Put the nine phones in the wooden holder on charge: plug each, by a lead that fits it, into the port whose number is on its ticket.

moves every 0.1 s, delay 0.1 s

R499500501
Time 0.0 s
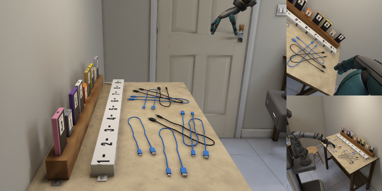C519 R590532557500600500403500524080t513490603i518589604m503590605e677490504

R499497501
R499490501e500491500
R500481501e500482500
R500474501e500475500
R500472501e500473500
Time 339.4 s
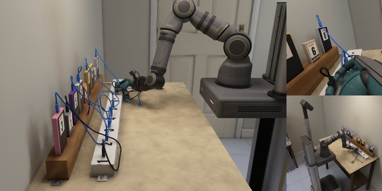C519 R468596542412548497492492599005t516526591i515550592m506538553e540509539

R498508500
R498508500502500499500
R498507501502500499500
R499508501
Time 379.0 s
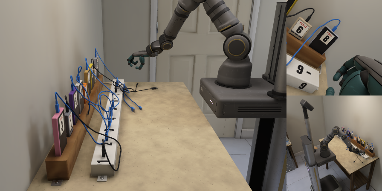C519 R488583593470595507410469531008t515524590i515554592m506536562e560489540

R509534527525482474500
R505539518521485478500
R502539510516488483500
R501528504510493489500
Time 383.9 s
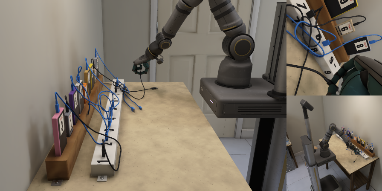C519 R497586577500593536400498506000t514530590i516546592m506537553e562485525

Rt502503499i501496497
hold
hold
Rt500504498
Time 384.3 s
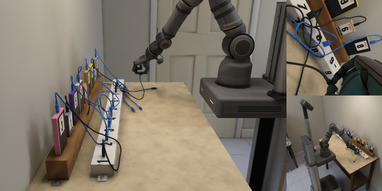C519 R497586577500593536400498506000t516529590i516546591m506537553e562484525

hold
R499497494497502504500t500506498i501494497
R495492479489505512500t500506497i501494496
R492488463481509519500t501507497i502493496
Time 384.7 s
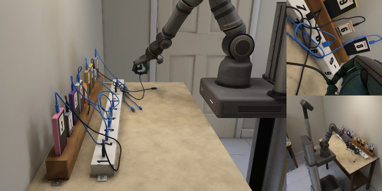C519 R497586576499594534400496508000t515529590i516546591m506537553e562484525

R489485452475512523500
R488484447473515522500i501492496
R486483445471518520500t501507497
R486483444470520516500t501509496i500491494
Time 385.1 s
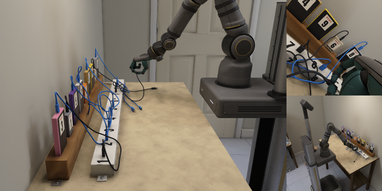C519 R492581559478597509406476526000t515530590i517546592m506537553e568481524

R485484443469520513500t502511495i502489493
R485484443468520510500t502512494i503488492
R486485443468520509500t502513493i503487491
R486485445469519508500t502514492i503486489
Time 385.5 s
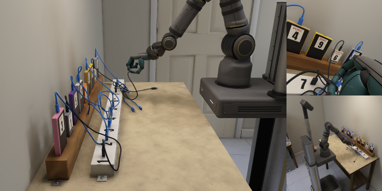C519 R487576539463591482420478556000t515530590i516545592m506537553e573479521

R488486448472518509500
R488487452476518510500
R488489456479518512500
R485490459482520514500
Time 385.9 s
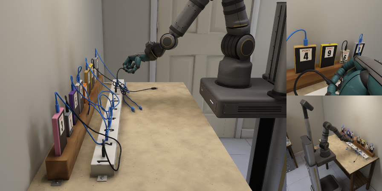C519 R483570521448578465436492576000t515530590i516545592m506537553e576478517

R478492463484522517500e484511470
R470493468486525520500t501513494i502487491
R463496475488527522500t502514493i503486490
R459498483490529523500
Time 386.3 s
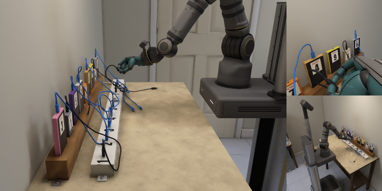C519 R472567508422556470462497593000t515530590i516545592m506537553e569483505

R458503488492531523500i503486489
R463506492494528520500
R477506495496519513500
hold
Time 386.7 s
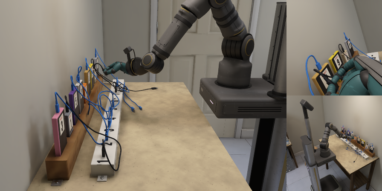C519 R460567505407536492491499600000t515530590i516545591m506537553e560493495

Rt501511495i503488492
R499500501t500506497i501492495m500501499
Rt500505498
hold
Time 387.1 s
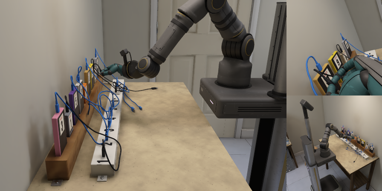C519 R459567505405532496496501600000t515530590i516545592m506538552e557497492

Ri502493495
hold
R500499501
hold
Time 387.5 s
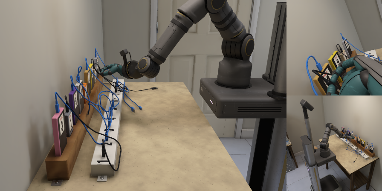C519 R459567505405532496496500600000t514530590i519545591m506538552e557497492

hold
hold
R497492492498500504500
R493486483495501508500
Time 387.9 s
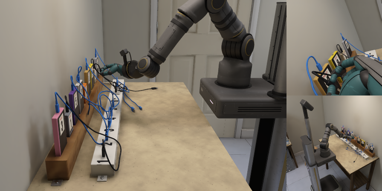C519 R459567505405532496496501600000t514530590i519545591m506538552e557497492

R485486479493501512500
R476491482493501513500t502506497
R469497487493501513500
R466503491493501513500
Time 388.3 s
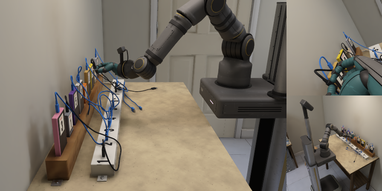C519 R453563498402520495497507600000t514530590i519545591m506538552e555500490

R470511494493500512500t502507497i499492495m500500501
R477519498494500511500t502509496i499491494
R486519500496500507500t501511494i500490494
R494515501t500511495i502491495
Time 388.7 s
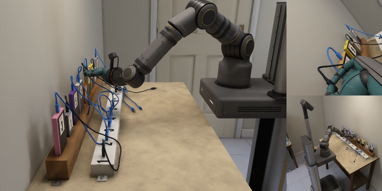C519 R443567496400505495496515599000t516529590i516545591m506538553e548512487

Rt500508496i501493496
hold
hold
hold
R499501501504500502500
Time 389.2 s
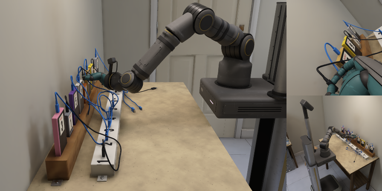C519 R443569496400504495496515599000t515530590i516545592m506538553e547514487

R498501501509500503500
R498502502513500504500
R498501502514500505500
R499501502510500504500
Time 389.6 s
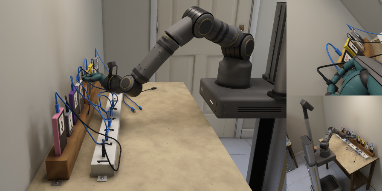C519 R442570496400501496496503600000t515530590i516545592m506538553e546518485

hold
R500500501502500501500
hold
hold
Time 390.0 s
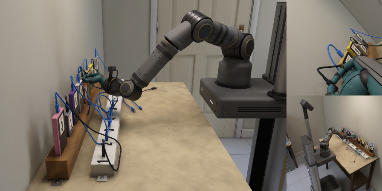C519 R442570496400499496496498600000t515530590i516545592m506538553e545520485

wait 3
R500501501
R500503501
R500504501
R500504501
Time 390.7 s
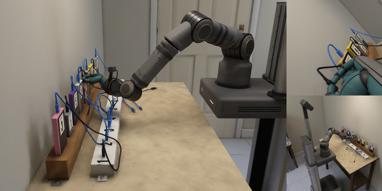C519 R442570496400499496496498600000t515530590i516545592m506538553e545521485

R500503501
R500504501
Rt501508496i502492495
Rt501510495i502491494
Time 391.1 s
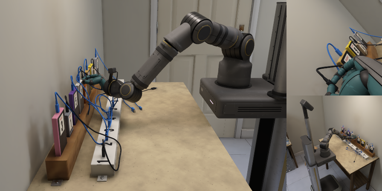C519 R442571496400499496496498600000t515530590i516545592m506538553e545521484

Rt500512494i501489493
Rt500513493i500488492
Rt501514492i502487491
Rt501516491i502485490
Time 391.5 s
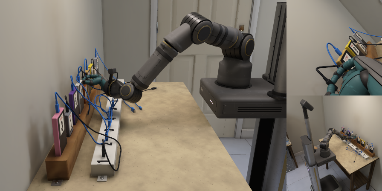C519 R442572496400499496496498600000t515530590i517545592m506538553e545522484

R500501501500500498500t503521486i504481485
R501502501501500495500t503522485i505480484
R502502501501499492500
R503502501501499490500
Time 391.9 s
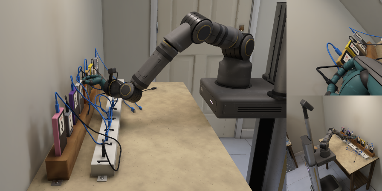C519 R442572496400500496496498600000t516531590i516545592m506538553e545521485

R502502500501500491500
R502503500501500494500
R501504500
hold
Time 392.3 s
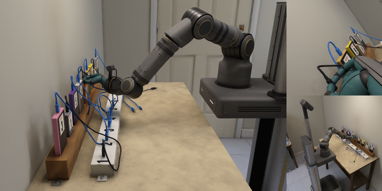C519 R443572497401510495495497600000t516531591i516545592m506538553e546518486

R501504501
R501504500500500499500
hold
R501504500
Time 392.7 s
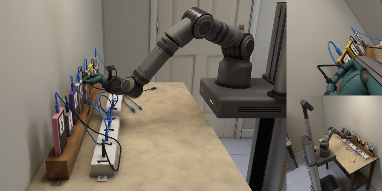C519 R443572497401510495495496600000t517531591i516545592m506538553e546518486

hold
hold
R501504500501500500500
R501505499502500502500
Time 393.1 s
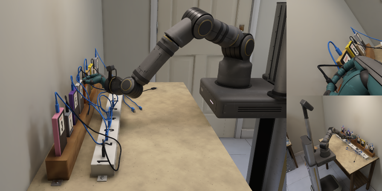C519 R443572497401511495495496600000t517531591i516545592m506538553e546518486

R501505499503500503500
R502506498503500503500
R502506498503500501500
R501507499
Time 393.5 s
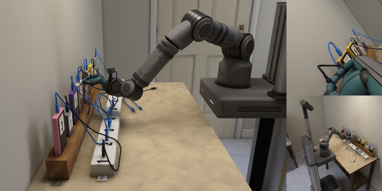C519 R443573496400507496495493600000t517531591i516545592m506538553e545520485

R501506499502500500500t501522484i505479483
hold
R501507499
R500508499501499499500
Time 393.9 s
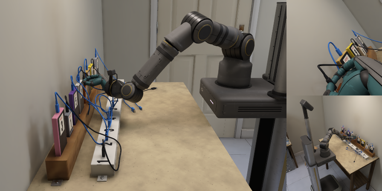C519 R443573496400506496496490599000t518532591i516546592m506538553e545521484

hold
R500509499501500499500
R500509499
R500510500
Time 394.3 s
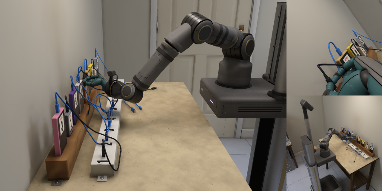C519 R443574496400506496495489599000t519532591i516546592m506538553e545522484

R501510500
R500511500
R500510499
hold
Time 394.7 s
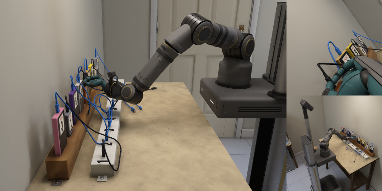C519 R443574496400506496496488599000t520532591i516546592m506538553e545522484

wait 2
R500508499501499499500
R501508498503499499500
R501509498505500499500
R501509497505500499500
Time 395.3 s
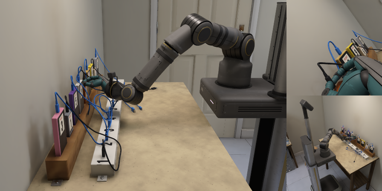C519 R443574496400506496495487599000t520532591i516546592m506538553e545523484

R500509498504500499500
R500507498
hold
hold
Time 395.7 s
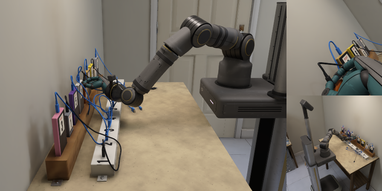C519 R443575496400507497495482598000t520532591i516546593m506538553e545524483

R500503498499500499500t498519486i504480484m500499500
R500499498497500499500t497508494i502492493m500499504
R500497498496500499500t495495499i499506498m500498506
R502495499495500500500t494489500i498512499m499500505
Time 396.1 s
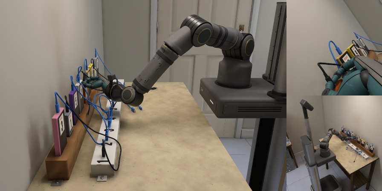C519 R443575495400508496495485599000t519532590i517548591m506537556e545523484

R511493501t494488501i498512500m499500505
R522492502498500500500i498508501m500500504e513481494
R533491502500500497500t499497500i499502500
R540491502500501492500
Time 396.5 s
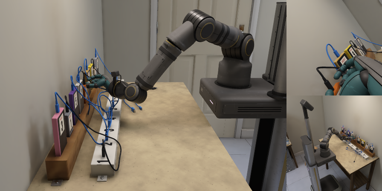C519 R448573495400508496495488599014t513521591i514559592m505537561e547519483

R550490502501503482500i500499500
R558491503503505472500
R563493508505506466500
R563496514507506463500
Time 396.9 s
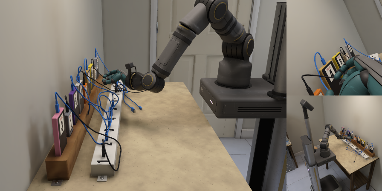C519 R465571496404529500495486599014t514521591i514558592m506537562e556505484

R555501528508507463500
R546504541509508463500
R536508552509508464500
R529509558508508464500
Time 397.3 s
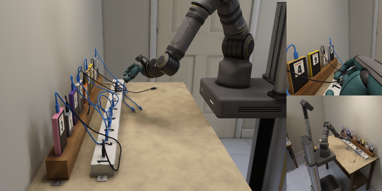C519 R485572509428568513496477597014t514521591i514558592m506537562e566488497

R524510561507508465500
R522510562506508466500
R522511563504507467500
R522511563502506469500
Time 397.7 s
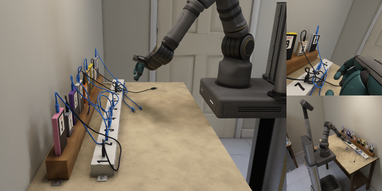C519 R492576527456587523494471596014t514521591i514558592m506537562e567485503

R522511564500504470500
R522512564498503472500
R523512565496501473500
R523512564495499475500
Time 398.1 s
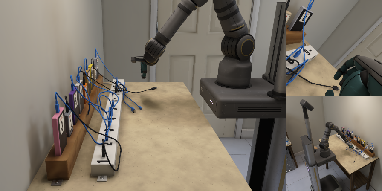C519 R501581548489596525490474596014t514521591i514558592m506537562e564485511

R524512564494496477500e491503520
R523514564493495478500
R522520561492493479500
R520529555492492480500
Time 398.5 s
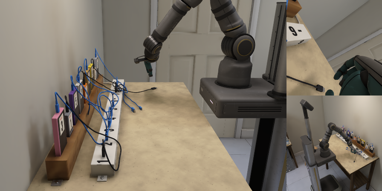C519 R509585570515597518480485597014t514521591i514558592m506537562e561485518

R514538540493492483500
R509542525495493487500
R504532512
R502517505499498497500
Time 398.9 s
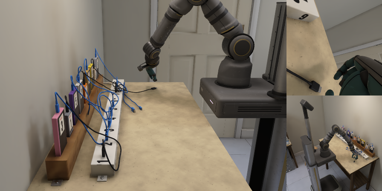C519 R514597582532594513470497595014t514521591i514558592m506537562e552492525

hold
R500501500
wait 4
R499500500
hold
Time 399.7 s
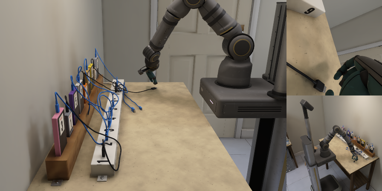C519 R514600583533593513469497595014t514521591i514558592m506537562e549494526

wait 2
R500502500500493500500
R499505500500487500500
R499507500500482500500
R499508500500480500500
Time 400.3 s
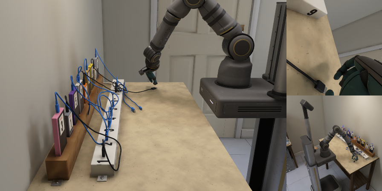C519 R514601583532593516461497592014t514521591i514558592m506537562e549494524

R500508500500480500500e496503485
R500509500500481500500e494506482
R500512499500486499500e491510485
R500515499e489512490
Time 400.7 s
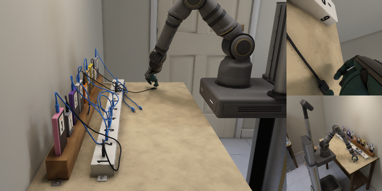C519 R514604583528593523441497581014t514521591i514558592m506537562e548496520

R500514500
R500510501
R500506501
hold
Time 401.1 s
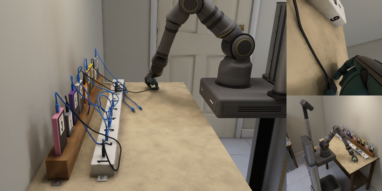C519 R514608583528593524438498578014t514521591i514558592m506537562e545499518

Rt501500500
hold
hold
Rt501505501i500495501
hold
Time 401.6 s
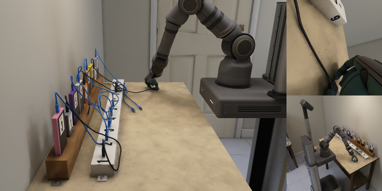C519 R514608583527593525438497578013t514521590i514558591m506537562e545499518

hold
Ri501495500
Ri501495500
Rt501502500i501495500
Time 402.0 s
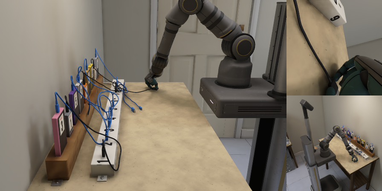C519 R514608584527593525438497578006t514525590i515553592m506537562e545499518

Rt500499500i500499500
Rt500502498i500497498m500500499
Rt501505497i501494497m500500497
hold
Rt501506498i501493498m500500497
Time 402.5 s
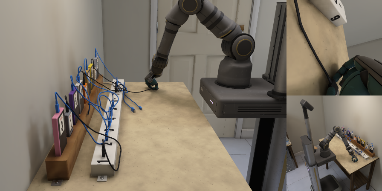C519 R514608584527593525438497579005t514526589i515551590m506537560e545499518

Rm500500497
Rt501507498
Rm500500497
hold
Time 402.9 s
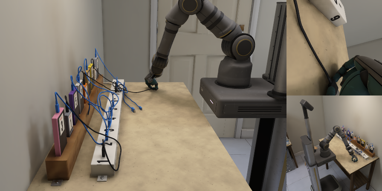C519 R514608584527593525438497578005t514526590i515551591m506537556e545499518

hold
R499488498500501502500t502509496i502491496m500500498
R498475494500502505500i502490495
R494464486502505512500i502491496m500501498
R491463476502507518500t500506498i500494498
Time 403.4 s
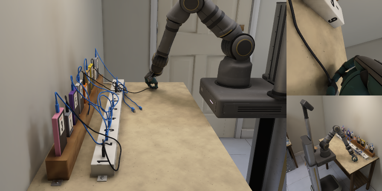C519 R513603582524594524439495579005t515526590i516550591m506537554e550494518

R487471468501508523500t500505498i500495498
R486481464499507524500t500506498i500494497
R484488462497506525500t501508497i502493496
R483492461494506526500t500506498i501494497
